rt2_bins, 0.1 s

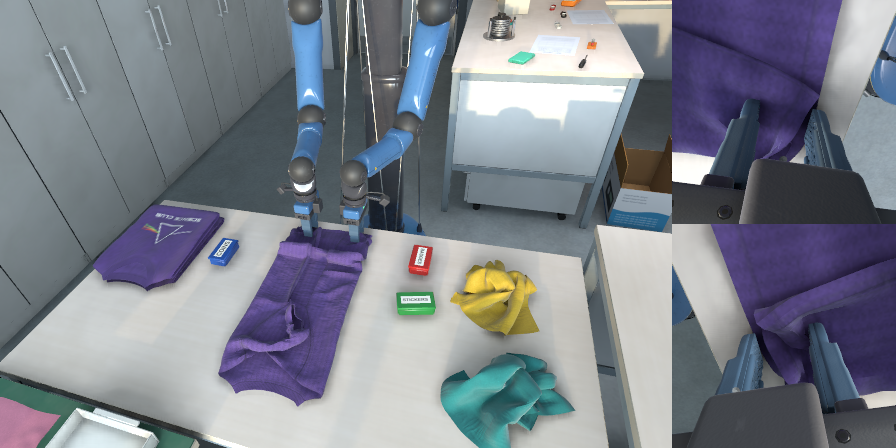R 560 -77 820, -1 0 -100, 100 1 -1, 38. L 551 76 820, 0 0 -100, -100 -1 0, 38. Base. Camera 1544 420 1713, -72 -30 -63, -32 94 -8

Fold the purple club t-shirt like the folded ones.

0 128 128 127 128 128 128 151 128 128 127 128 128 128 152 128 128 128
